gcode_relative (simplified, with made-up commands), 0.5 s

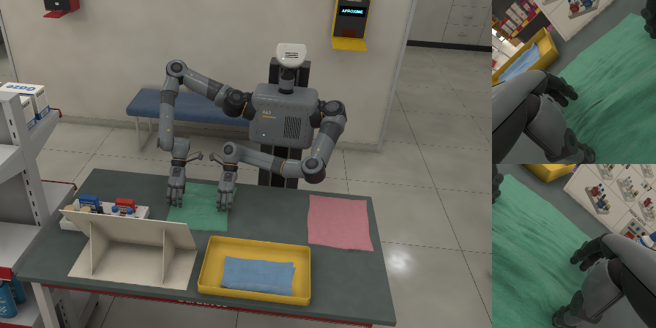R 400 -385 27, 1 0 -100, 100 6 1, 75, tips 17 1 124, 28 92 125, 6 92 125, -17 92 121. L 387 -200 26, 2 0 -100, -100 -5 -2, 76, tips 16 0 123, 28 -93 125, 6 -93 125, -17 -92 121. Base. Camera 1846 94 1200, -83 -12 -55, -17 98 4

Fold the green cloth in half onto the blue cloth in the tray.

T1 G91 G1 X0.1 Y-0.2 Z-7.0 A0.0 B0.0 C0.0 S75.7
T2 G91 G1 X0.5 Y0.1 Z-6.1 A0.0 B0.0 C0.0 S75.9
